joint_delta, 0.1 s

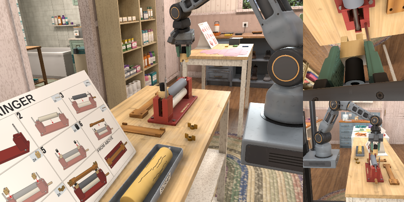R joints 29 24 90 -12 61 -114, 480 -270 231, -1 -21 -98, 100 0 -1, 32. Torso joints 480. Base. Camera 145 838 420, 40 -85 -34, -91 -40 -6

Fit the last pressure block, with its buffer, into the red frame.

R504535503494460507468
